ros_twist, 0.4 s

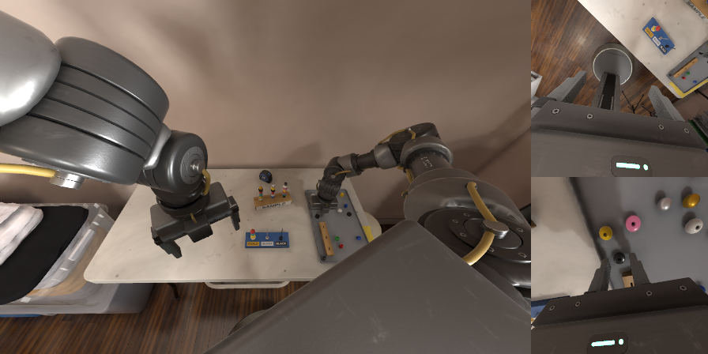R 402 -475 32, 0 0 -100, -45 -89 0, 34. L 317 -10 430, 0 0 -100, 0 -100 0, 110. Base. Camera 120 -38 779, 60 -32 -73, -47 -88 0

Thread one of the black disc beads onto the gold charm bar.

right_twist: {linear: {x: 0.000, y: -0.002, z: -0.021}, angular: {x: 0.00, y: 0.00, z: 0.00}}
right_gripper: {position: 0.034}
left_twist: {linear: {x: 0.000, y: 0.000, z: 0.000}, angular: {x: 0.00, y: 0.00, z: 0.00}}
left_gripper: {position: 0.110}
cmd_vel: {linear: {x: 0.000, y: 0.000}, angular: {z: 0.000}}
